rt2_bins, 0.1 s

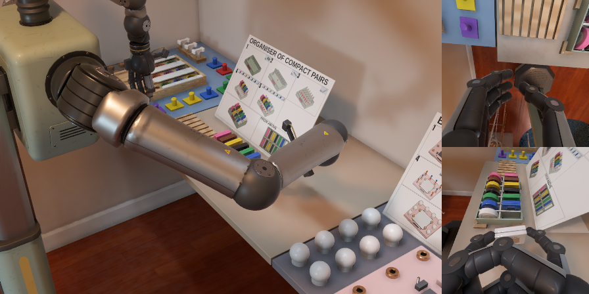R 578 -165 111, 5 80 -60, 99 3 13, 51, tips 0 -43 141, 23 -44 48, 0 26 149, -23 -45 45. L 405 291 167, 0 0 -100, 1 -100 0, 10, tips 0 15 145, 23 -13 147, 0 -13 147, -23 -13 146. Base. Camera -233 -1212 1020, 43 72 -55, 85 -53 -3

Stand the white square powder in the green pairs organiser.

0 128 129 127 131 132 125 183 128 128 128 128 128 128 128 128 128 128 128 128 128 128 128 128 128 128 235 128 128 128 128 128 128 128 128 128 128 128 128 128 128 128
